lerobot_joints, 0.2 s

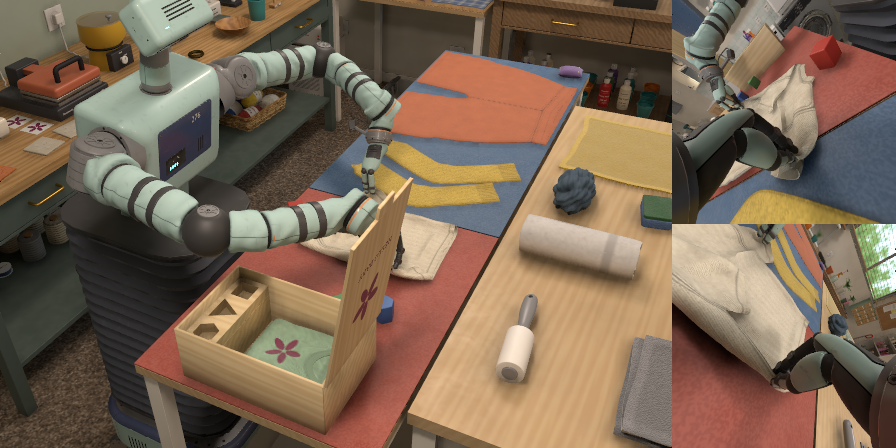R joints 89 33 -77 71 108 -53 -16, 598 22 37, 18 -6 -98, 19 98 -3, 0, tips 12 34 105, 18 40 105, 3 40 105. L joints 32 81 -30 112 127 -65 -32, 427 275 29, 1 -6 -100, -26 96 -6, 0, tips 10 -35 104, 18 -39 104, 3 -39 106. Torso joints 219. Base. Camera 1076 -1083 1004, -39 71 -58, 89 46 -3
{"right_j1.pos": 88.8, "right_j2.pos": 32.5, "right_j3.pos": -77.2, "right_j4.pos": 70.7, "right_j5.pos": 108.4, "right_j6.pos": -53.4, "right_j7.pos": -16.1, "right_grip.pos": 0, "right_thumb_x.pos": 11.7, "right_thumb_y.pos": 33.6, "right_thumb_z.pos": 104.8, "right_index_x.pos": 18.4, "right_index_y.pos": 40.5, "right_index_z.pos": 105.0, "right_middle_x.pos": 3.1, "right_middle_y.pos": 40.1, "right_middle_z.pos": 105.1, "left_j1.pos": 31.7, "left_j2.pos": 80.5, "left_j3.pos": -29.7, "left_j4.pos": 112.0, "left_j5.pos": 127.5, "left_j6.pos": -65.4, "left_j7.pos": -32.1, "left_grip.pos": 0, "left_thumb_x.pos": 9.6, "left_thumb_y.pos": -35.1, "left_thumb_z.pos": 103.9, "left_index_x.pos": 18.5, "left_index_y.pos": -38.6, "left_index_z.pos": 104.3, "left_middle_x.pos": 2.8, "left_middle_y.pos": -39.2, "left_middle_z.pos": 105.5, "t1.pos": 219.1, "forward.pos": 0.0, "left.pos": 0.0, "turn_left.pos": 0.0}

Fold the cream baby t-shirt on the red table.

{"right_j1.pos": 90.9, "right_j2.pos": 31.1, "right_j3.pos": -78.2, "right_j4.pos": 69.8, "right_j5.pos": 108.2, "right_j6.pos": -55.0, "right_j7.pos": -13.3, "right_grip.pos": 0, "right_thumb_x.pos": 17.7, "right_thumb_y.pos": 69.8, "right_thumb_z.pos": 82.6, "right_index_x.pos": 13.8, "right_index_y.pos": 15.9, "right_index_z.pos": 89.8, "right_middle_x.pos": 4.6, "right_middle_y.pos": 28.3, "right_middle_z.pos": 98.2, "left_j1.pos": 31.7, "left_j2.pos": 80.5, "left_j3.pos": -29.7, "left_j4.pos": 112.0, "left_j5.pos": 127.5, "left_j6.pos": -65.4, "left_j7.pos": -32.1, "left_grip.pos": 0, "left_thumb_x.pos": 18.1, "left_thumb_y.pos": -68.9, "left_thumb_z.pos": 83.5, "left_index_x.pos": 13.5, "left_index_y.pos": -16.5, "left_index_z.pos": 90.9, "left_middle_x.pos": 4.8, "left_middle_y.pos": -27.2, "left_middle_z.pos": 97.7, "t1.pos": 219.0, "forward.pos": 0.0, "left.pos": 0.0, "turn_left.pos": 0.0}
